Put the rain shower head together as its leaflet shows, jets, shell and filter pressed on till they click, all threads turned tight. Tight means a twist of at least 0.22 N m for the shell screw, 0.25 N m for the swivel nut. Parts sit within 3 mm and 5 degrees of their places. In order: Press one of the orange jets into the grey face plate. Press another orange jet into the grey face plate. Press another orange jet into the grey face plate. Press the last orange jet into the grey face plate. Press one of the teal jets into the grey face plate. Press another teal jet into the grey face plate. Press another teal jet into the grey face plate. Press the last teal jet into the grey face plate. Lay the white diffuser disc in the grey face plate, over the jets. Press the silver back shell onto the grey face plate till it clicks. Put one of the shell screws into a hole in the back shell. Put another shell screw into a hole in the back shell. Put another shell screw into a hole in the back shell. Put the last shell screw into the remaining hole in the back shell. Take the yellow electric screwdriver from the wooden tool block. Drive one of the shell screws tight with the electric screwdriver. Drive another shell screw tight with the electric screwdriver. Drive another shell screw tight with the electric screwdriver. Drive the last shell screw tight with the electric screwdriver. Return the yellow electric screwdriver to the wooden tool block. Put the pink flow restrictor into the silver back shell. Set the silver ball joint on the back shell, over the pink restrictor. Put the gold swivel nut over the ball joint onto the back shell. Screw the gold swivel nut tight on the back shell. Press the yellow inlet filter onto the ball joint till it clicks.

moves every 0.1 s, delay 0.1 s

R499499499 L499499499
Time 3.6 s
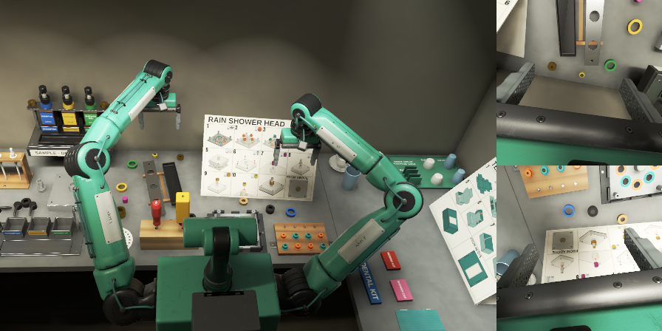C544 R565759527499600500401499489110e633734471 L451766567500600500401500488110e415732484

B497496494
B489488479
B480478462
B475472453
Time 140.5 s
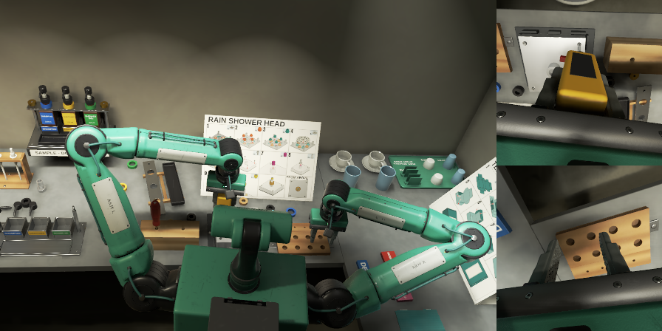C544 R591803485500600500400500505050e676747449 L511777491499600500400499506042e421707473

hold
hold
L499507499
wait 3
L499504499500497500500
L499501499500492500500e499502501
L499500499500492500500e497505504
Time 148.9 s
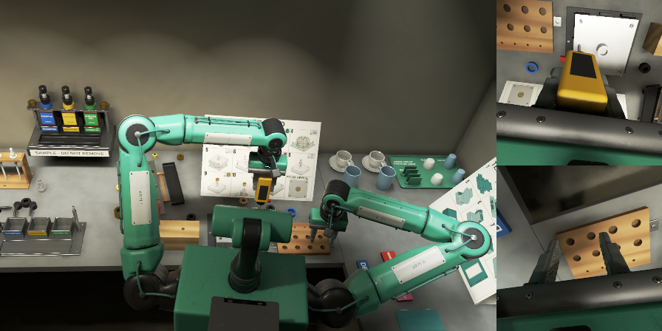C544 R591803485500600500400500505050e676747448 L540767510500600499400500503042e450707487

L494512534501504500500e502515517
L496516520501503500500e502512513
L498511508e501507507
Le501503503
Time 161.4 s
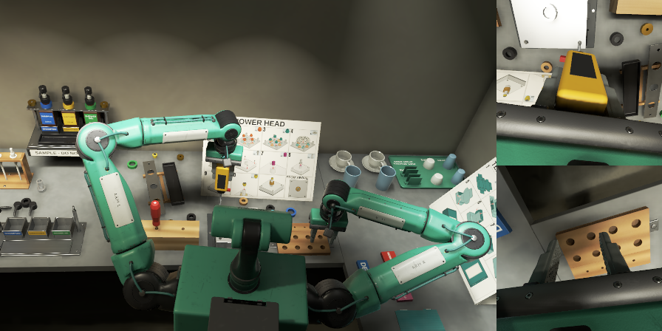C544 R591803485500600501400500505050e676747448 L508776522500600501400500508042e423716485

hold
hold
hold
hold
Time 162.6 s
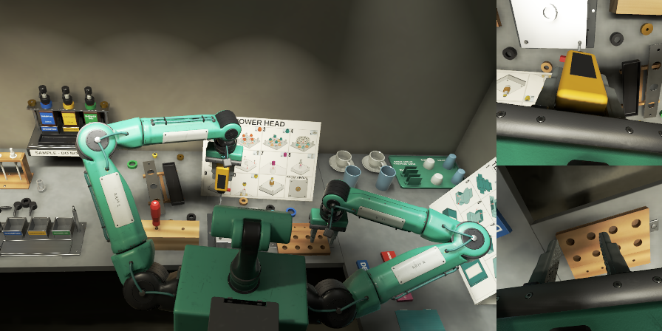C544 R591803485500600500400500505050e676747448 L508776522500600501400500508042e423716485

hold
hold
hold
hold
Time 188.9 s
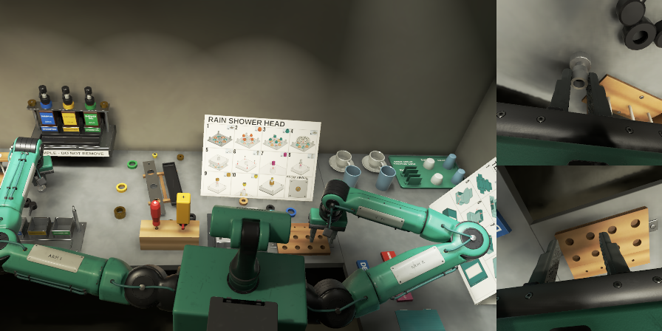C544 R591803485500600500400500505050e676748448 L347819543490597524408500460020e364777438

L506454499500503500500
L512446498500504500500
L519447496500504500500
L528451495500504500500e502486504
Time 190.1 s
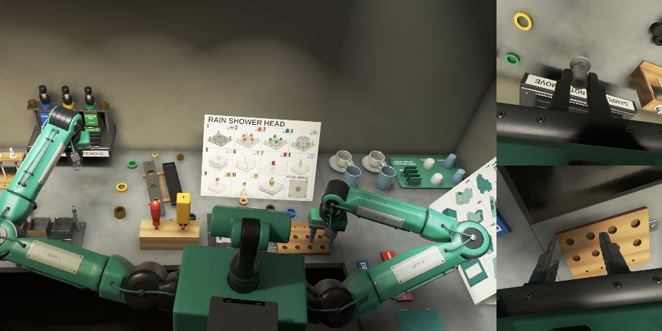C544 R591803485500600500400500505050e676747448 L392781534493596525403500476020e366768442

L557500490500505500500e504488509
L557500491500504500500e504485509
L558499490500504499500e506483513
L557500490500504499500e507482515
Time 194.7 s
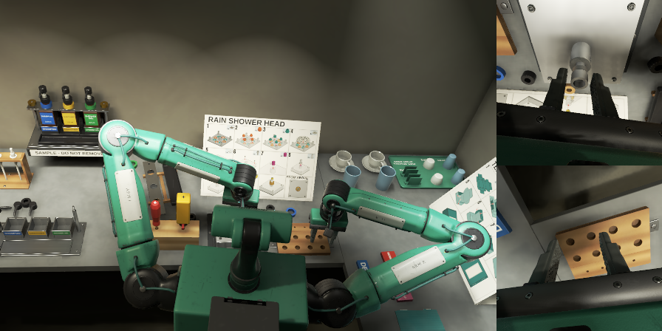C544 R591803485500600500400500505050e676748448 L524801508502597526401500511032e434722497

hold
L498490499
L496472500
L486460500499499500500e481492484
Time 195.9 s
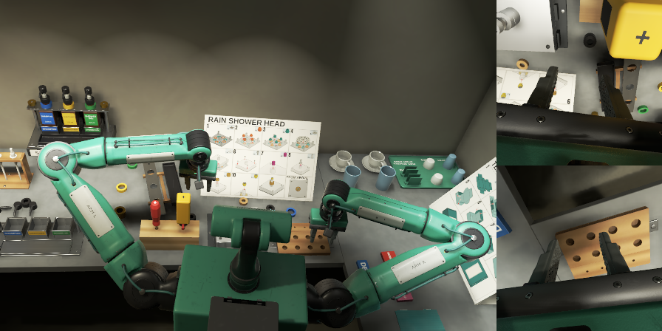C544 R591803485500600500400500505050e676748448 L484780513501599517400500505054e395732476

L442500504497498500500e465527471
L443500503497498500500
L443500503497498501500
L444504504497498501500
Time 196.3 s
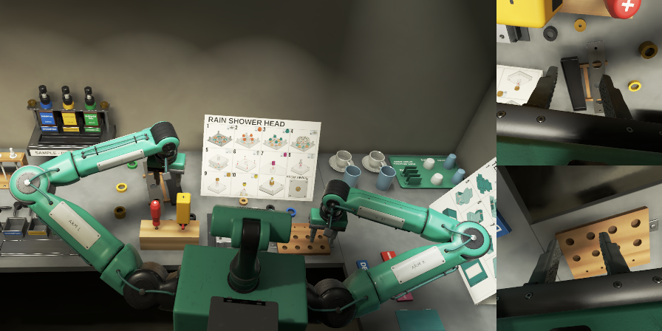C544 R591803485500600500400500505050e676748448 L459780516501599512400501502054e380745464

L445508504497498501500
L447515504497497501500e482527476
L449522503497497501500e485526477
L455531503497498500500e487527480
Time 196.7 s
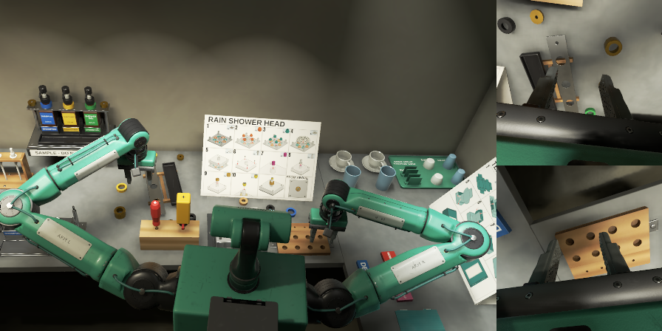C544 R591803485500600500400500505050e676748448 L436786518500600508400500498054e371757453

L463539502497498500500e489527483
L471546501497498501500e492523486
L480550500497498501500
L488548500498498500500
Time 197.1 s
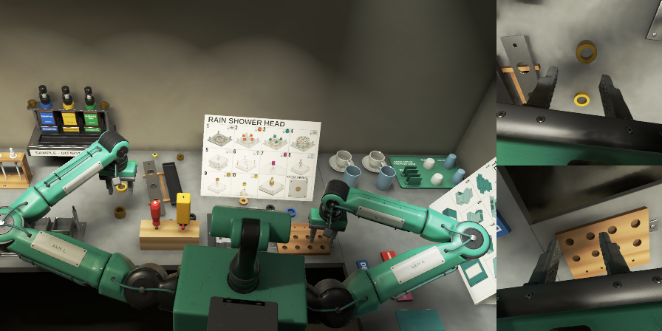C544 R591803485500600500400500505050e676748448 L423806520500600502400500495054e367768447

L494542499498498500500
L498529498
L500513499
hold
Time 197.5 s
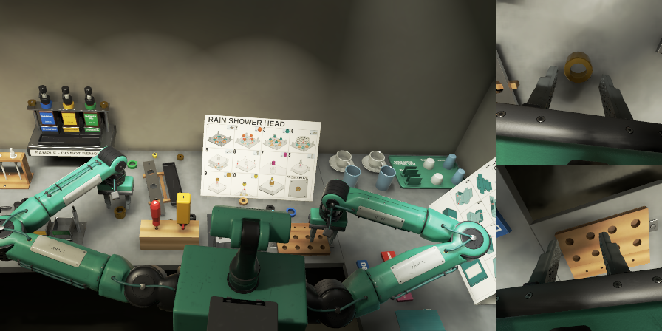C544 R591803485500600500400500505050e676748448 L421819520500600500400500494054e366772445

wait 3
L501499499
L502498499
hold
hold
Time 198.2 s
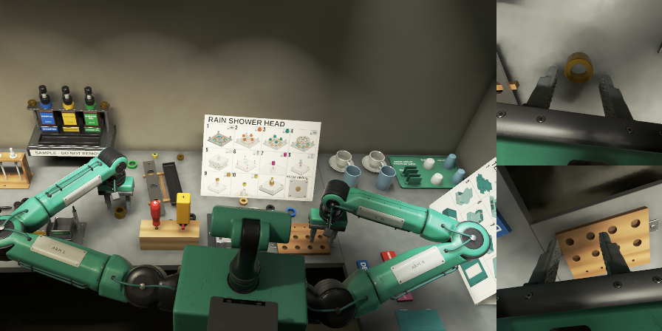C544 R591803485500600500400500505050e676748448 L422819520500600501400500494054e366772445

hold
L500516499
L500529499
L500523499
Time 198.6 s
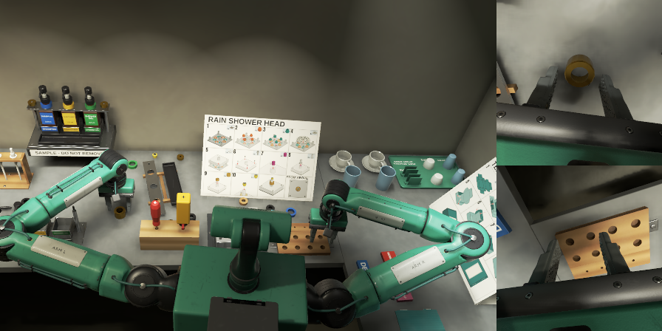C544 R591803485500600500400500505050e676748448 L422825520500600500400500494054e366773445

L500508499500500500500
hold
L501499499
L501499499500500500460
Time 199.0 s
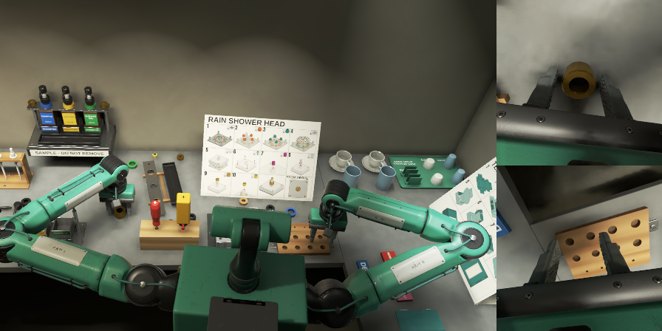C544 R591803485500600500400500505050e676748448 L422827520500600500400500494054e366774445

L501499499500500500460
L500499499500500500461
hold
L500496499500499500500
L501482500500497500500
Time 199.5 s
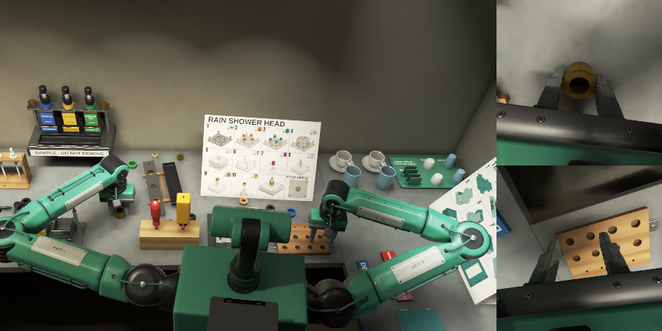C544 R591803485500600500400500505050e676748448 L422827520500600500400500494039e366774445

L503465500500494500500e502488504
L508453501500490500500e503482507
L514450502500488500500
L523453504500488501500
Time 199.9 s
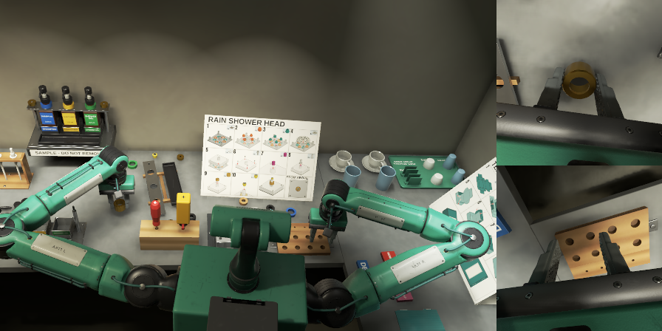C544 R591803485500600500400500505050e676747448 L424812520500600500402500482039e367767448

L532460506500488501500
L541469508500487500500
L547478509500487499500e520469533
L550487508500488500500e523468533
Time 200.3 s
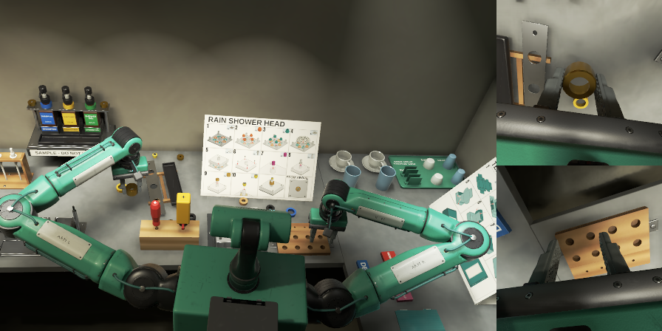C544 R591803485500600500400500505050e676747448 L438797523500600500407500464039e374755460

L552492507500488500500e525471534
L553495505500487500500e526475533
L552495503501487499500e528477531
L552495500501488499500e530477529
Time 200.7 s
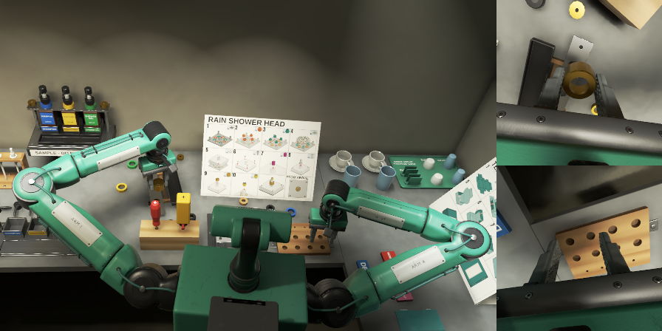C544 R591803485500600500400500505050e676747448 L461794525499600500415499447039e387743474

L552494497500488499500e532477527
L552494494500488500500
L552494492500488500500
L551494488500487499500
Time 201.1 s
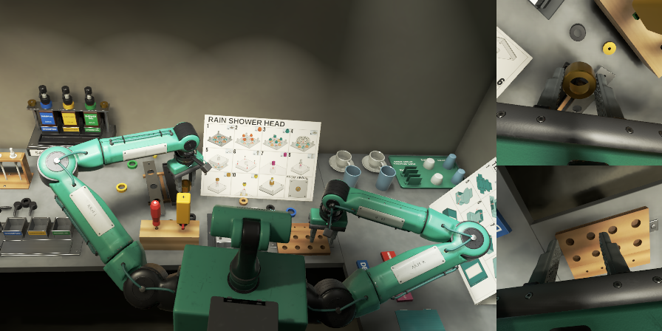C544 R591803485500600500400500505050e676748448 L483792523499600500426499433039e402734484

L550495486501487499500e538478517
L550495483501487500500e540476514
L549495481500488500500e541478513
L548497481500488499500e541482512
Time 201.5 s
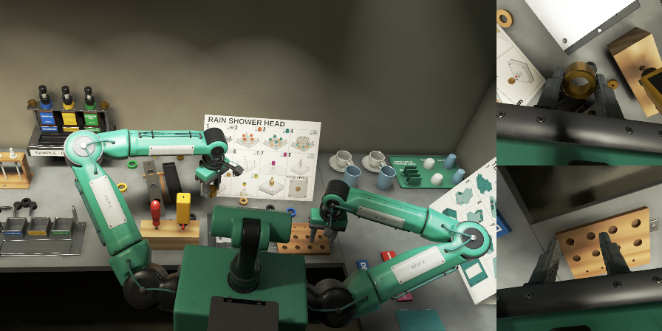C544 R591803485500600500400500505050e676748448 L505790516499600500440500420039e419724490

L546501482500488499500e541484511
L536507485500490499500
L524511489500492499500
L511509494
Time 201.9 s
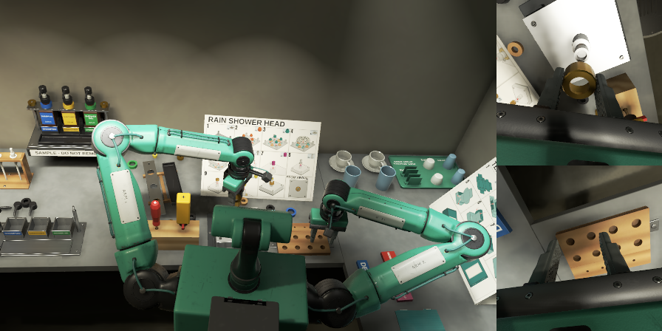C544 R591803485500600500400500505050e676748448 L523792509500600500454500411039e434719493

L502503497500499500500
hold
hold
hold
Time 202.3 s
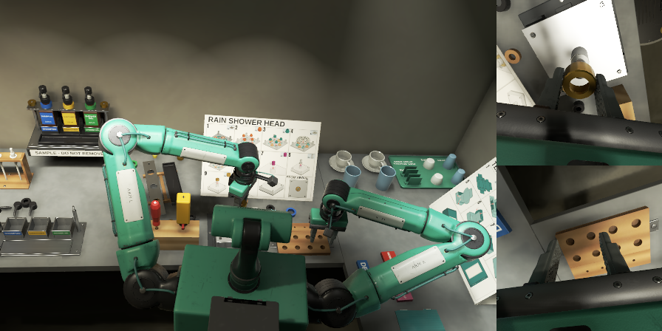C544 R591803485500600500400500505050e676748448 L524793508500600500456500410039e435719494

hold
hold
L498499499
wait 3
L499507499
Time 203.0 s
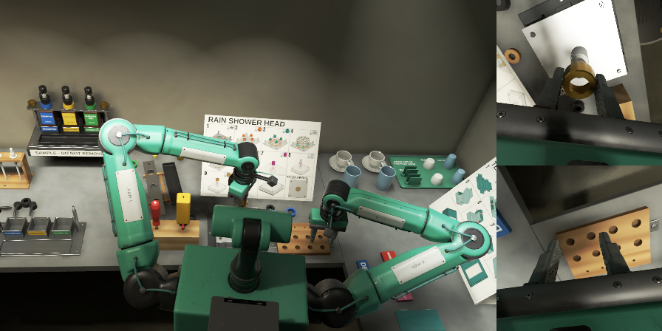C544 R591803485500600500400500505050e676748448 L524793508500600500456500410039e435719494

L499515499
L500517499
L500514498
L499508498
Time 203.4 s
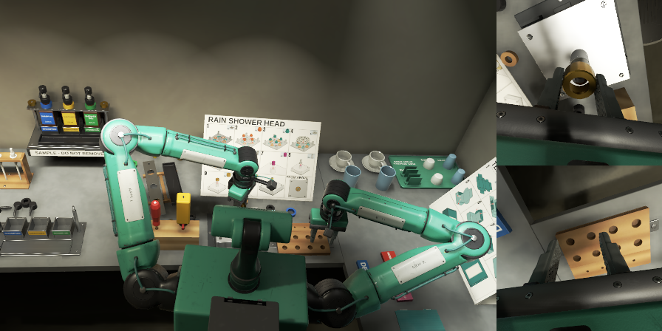C544 R591803485500600500400500505050e676748448 L524799508500600500456500410039e436721496

hold
L499499499
hold
hold
L499500499
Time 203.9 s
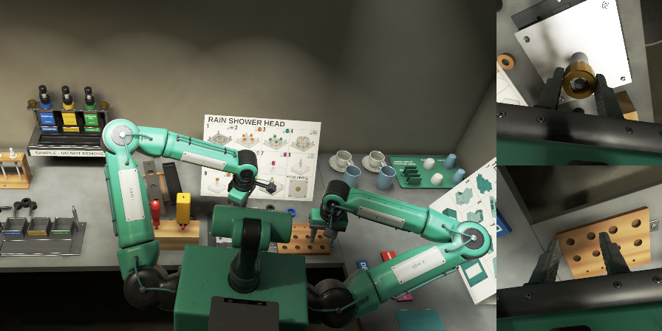C544 R591803485500600500400500505050e676748448 L524801508500600500456500410039e436721496

L498501498
L497503499
L497503500
L498504500
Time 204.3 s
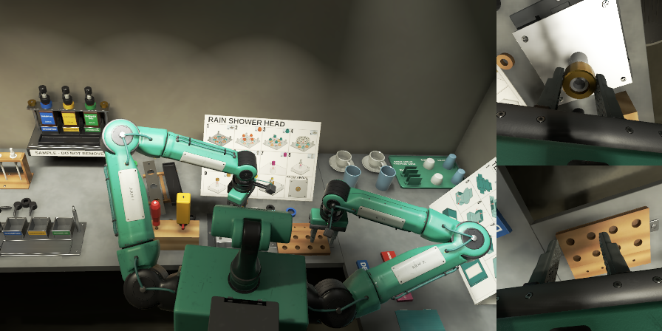C544 R591803485500600500400500505050e676748448 L524802508500600500456500410039e435722497

L499504499
L499505498
L499505499
L500505499
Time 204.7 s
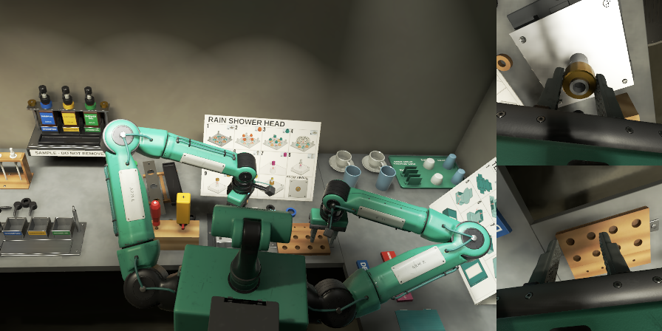C544 R591803485500600500400500505050e676748448 L524804508500600500456500410039e436722497

L500505499
L500505499e503500501
L499505499
L499504499
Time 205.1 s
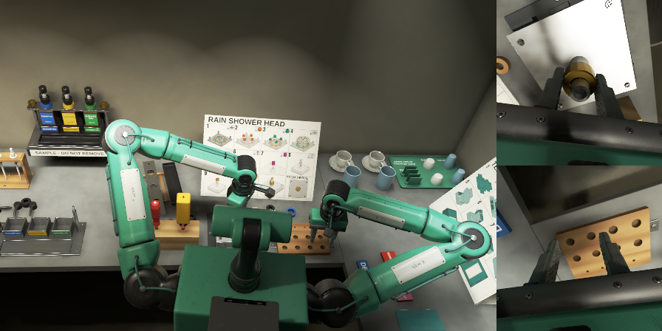C544 R591803485500600500400500505050e676748448 L524807508500600500456500410039e437723498

L499504499
L498504500
L498503500
L499502499
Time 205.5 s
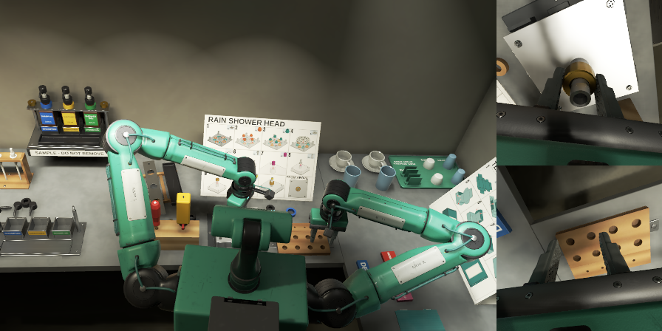C544 R591803485500600500400500505050e676748448 L524809508500600500456500410039e437723498

hold
hold
L499501499500521500500
L499501499500543500500e494518511
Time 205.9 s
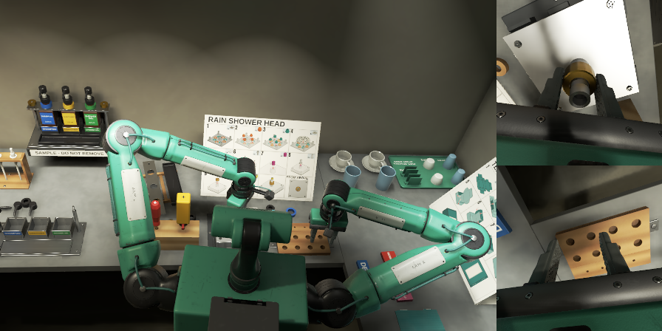C544 R591803485500600500400500505050e676748448 L524809508500600500446500416039e436725499

L499501499500552500500
L499501499500553500500e494522512
L499501499499554500500
L499501499499554500500e496520511
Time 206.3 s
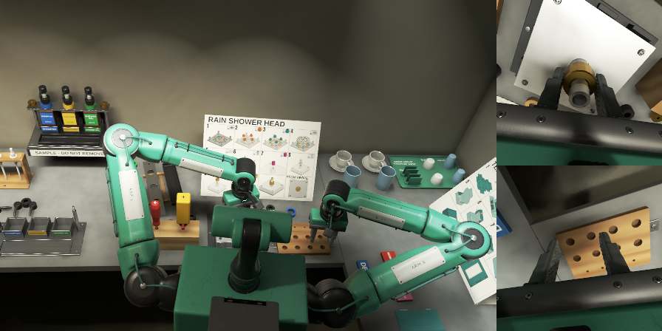C544 R591803485500600500400500505050e676748448 L524809508500600501403500478039e434733504

L499501499499554500500
L499501499499553500500
L499501499499553500500e497518508
L499501499499553500500
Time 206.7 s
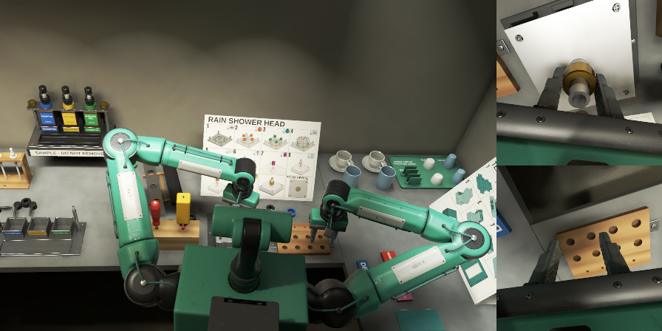C544 R591803485500600500400500505050e676748448 L524809508500600501415500553039e432741508

L499501499499553500500
L499501499499553500500e498519508
L499501499499554500500
L499501499499554500500e499517506
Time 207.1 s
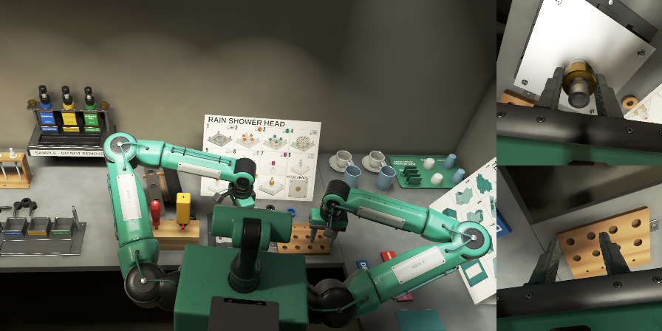C544 R591803485500600501400500505050e676747448 L524809508500600501477499597039e431748511

L499501499499554500500
L499501499499553500500
L499501499499553500500e500515505
L499501500499553500500
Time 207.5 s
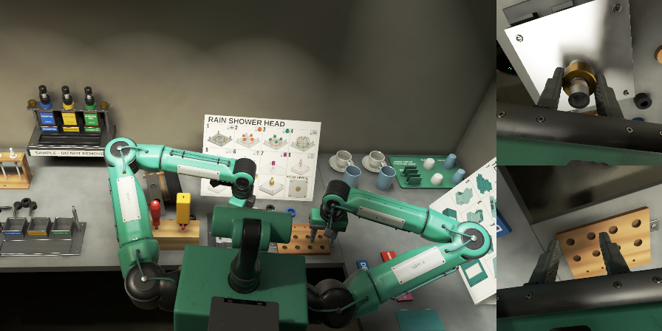C544 R591803485500600500400500505050e676748448 L524809508500600501553499585039e431754513

L499501500499554500500
L499501500499554500500e501515505
L499501500500554500500
L499501500500553500500
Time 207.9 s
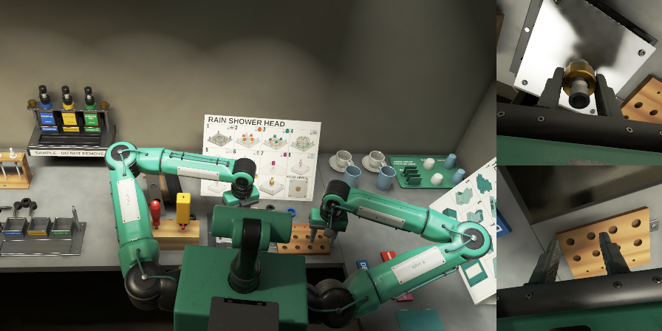C544 R591803485500600501400500505050e676747448 L524809508500600501597500523039e431760514

L499501500500553500500e502513503
L499501500500553500500
L499501500500553500500
L499501500500554500500e502512503
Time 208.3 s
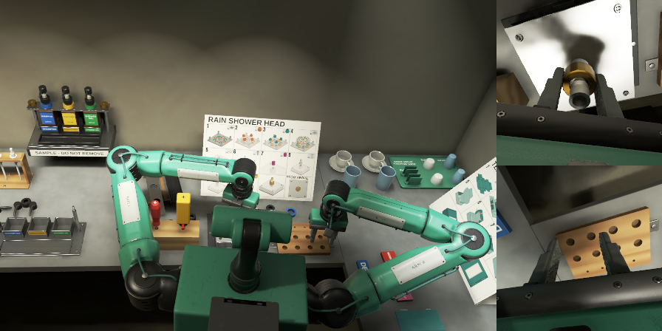C544 R591803485500600500400500505050e676748448 L524809508500600500585500448039e432765516

L500501500500553500500
L500501500500550500500
L500501500500531500500
L500501500500512500500
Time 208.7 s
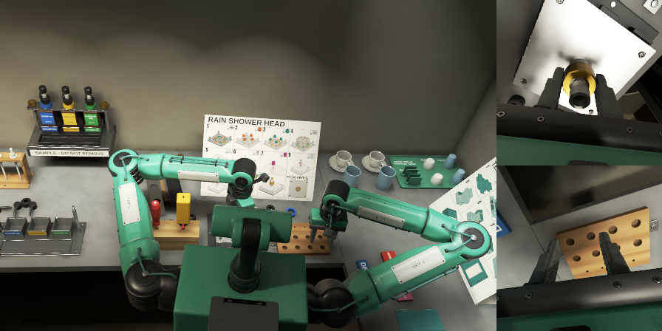C544 R591803485500600500400500505050e676747448 L524809508500600500536500407039e433769517

hold
hold
L499499499
hold
hold
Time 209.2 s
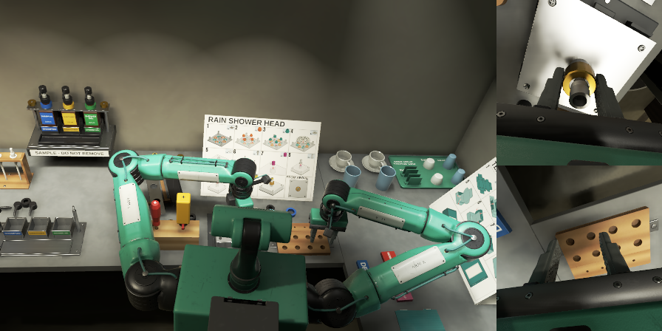C544 R591803485500600500400500505050e676747448 L524809508500600500534500406039e433769517

hold
L500500499500479500511
L500501500500457500500
L499501500500447500500e500491498
L499500499500447500500
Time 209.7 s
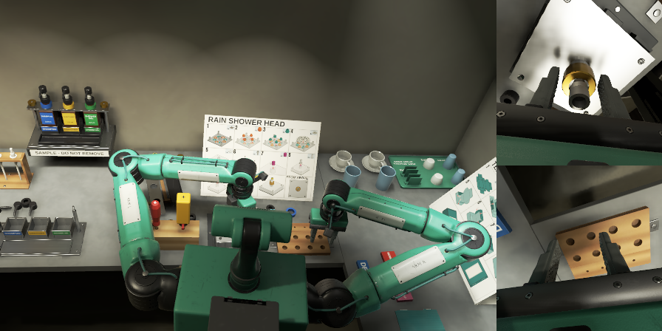C544 R591803485500600500400500505050e676747448 L524810508500600500568500427050e433767516

L499499498500447500500e499487497
L499499499500447501500
L499499499500447500500
L499499499500448500500e498489497
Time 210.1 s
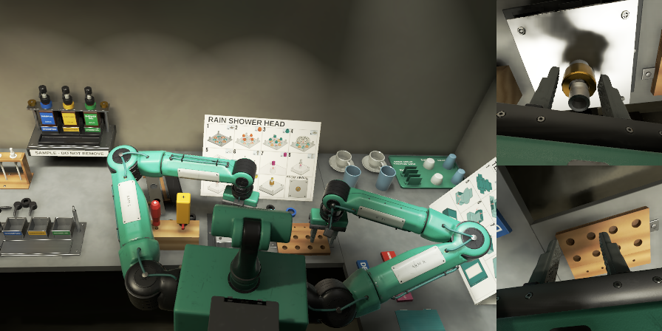C544 R591803485500600500400500505050e676747448 L524809508500600500600500497050e432762515

L499499499500447500500
L499499499501447500500
L499500499500448500500e500487496
L499499499500447500500
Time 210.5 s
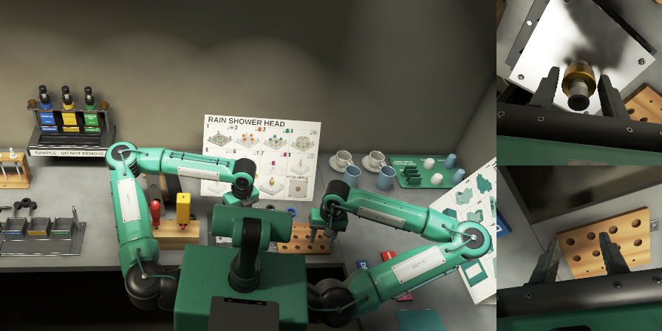C544 R591803485500600500400500505050e676747448 L524810508500600500574500568050e431757514

L499499499500447500500
L499499499500447501500
L499499499500447501500e501486496
L500499499500447500500
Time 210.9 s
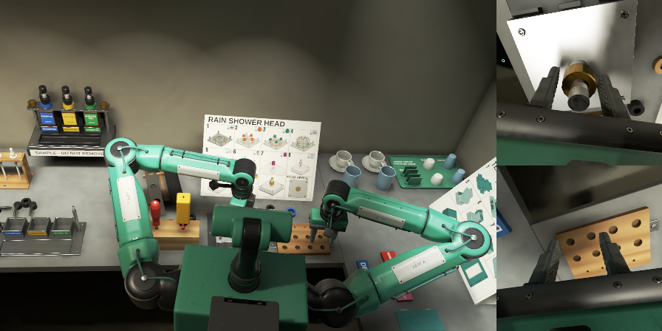C544 R591803485500600500400500505050e676747448 L524810508500600500504500600050e432751512

L499499499501447500500e500484494
L499499499501447500500
L499499499500448500500e501485494
L499500499500447500500
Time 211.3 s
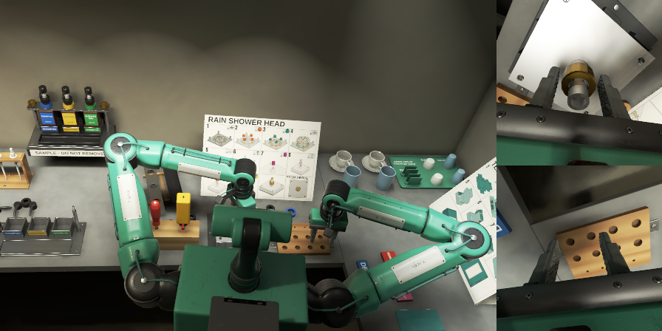C544 R591803485500600500400500505050e676747448 L524809508500600500432499574050e432744509

L499499499500447500500
L499499499500448500500e502483493
L499499500500448500500
L499499499501451500500
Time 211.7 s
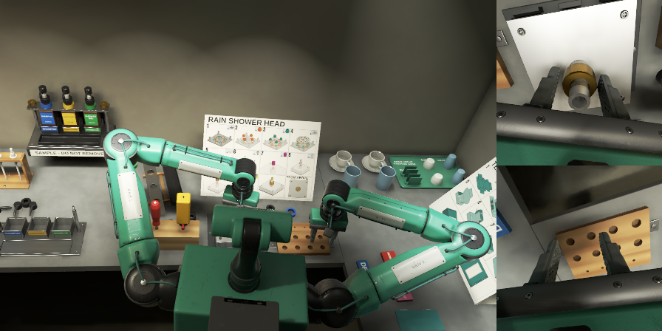C544 R591803485500600500400500505050e676747448 L524809508500600500400500505050e433737506

L499499499501469500500
L499499499500489500500
hold
L499500499500500500460
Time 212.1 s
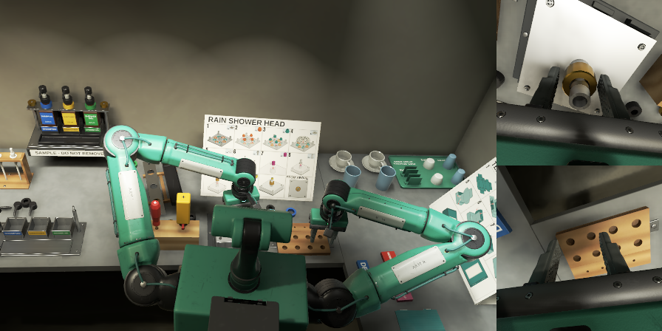C544 R591803485500600500400500505050e676747448 L524809508500600500405500468050e433735505

L499500499500500500460
L499499499500500500460
L499499499500500499490
L499499499500504499490
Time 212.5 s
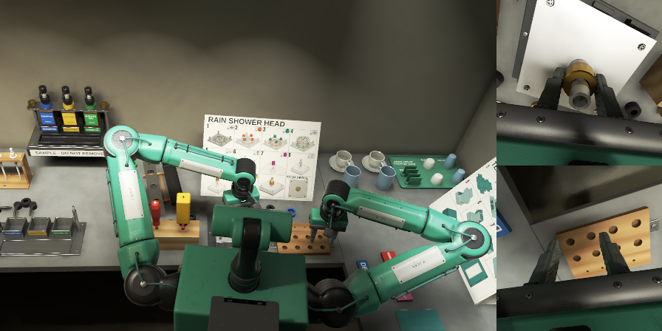C544 R591803485500600500400500505050e676747448 L524810508500600500405500468039e433735505

L499499499500522500490e499506503
L499499499500541500500
L499499499500551500500
L499499499500553500500e497517508
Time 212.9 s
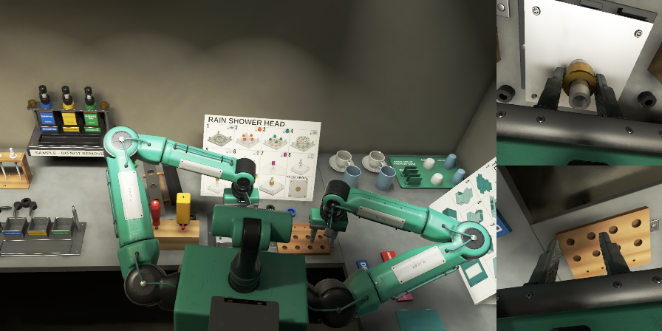C544 R591803485500600500400500505050e676747448 L524810508500600500400500508039e432740507

L499499499500553499500
L500499499500552499500e498516506
L499499499499553500500
L499499499499553500500
